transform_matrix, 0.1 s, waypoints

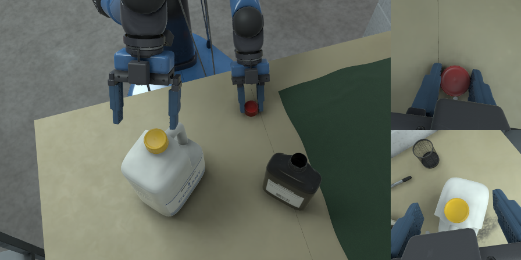R 673 -125 343, 61 -25 -75, -38 -93 0, 94. L 540 130 22, 63 -12 -77, -19 -98 0, 38. Camera 1040 -67 1006, -43 3 -90, 24 97 -8
right matrix: 0.698 -0.377 0.608 0.673 -0.286 -0.926 -0.246 -0.125 0.656 -0.002 -0.755 0.343; gripper: 0.094
left matrix: 0.754 -0.189 0.629 0.540 -0.146 -0.982 -0.120 0.130 0.640 -0.002 -0.768 0.022; gripper: 0.038

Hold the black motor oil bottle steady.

right matrix: 0.698 -0.377 0.608 0.675 -0.286 -0.926 -0.246 -0.114 0.656 -0.002 -0.755 0.341
left matrix: 0.750 -0.179 0.637 0.547 -0.139 -0.984 -0.114 0.133 0.647 -0.003 -0.763 0.052; gripper: 0.029
